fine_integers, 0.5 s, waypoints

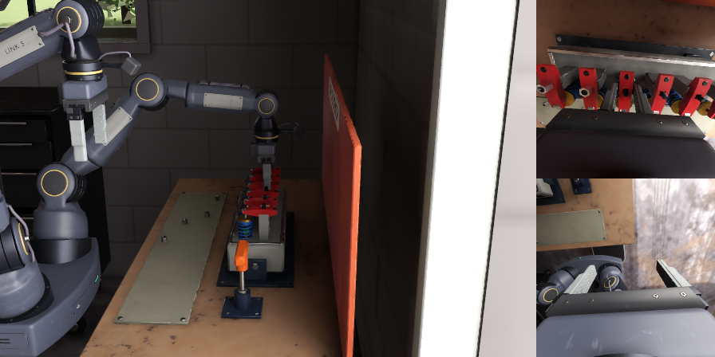R 309 -275 437, 0 0 -100, 0 -100 0, 110. L 604 303 173, 0 0 -100, -1 -100 0, 29. Base. Camera 672 -1368 738, -4 95 -32, 100 4 -1
30899,-27521,43688,31408,-1,-36,11000,60432,30344,17259,31410,-86,41,2897,0,0,0

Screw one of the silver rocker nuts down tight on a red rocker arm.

30913,-27549,43685,31409,1,-17,11000,58654,31836,22886,31388,1275,53,2897,-5,4,-1
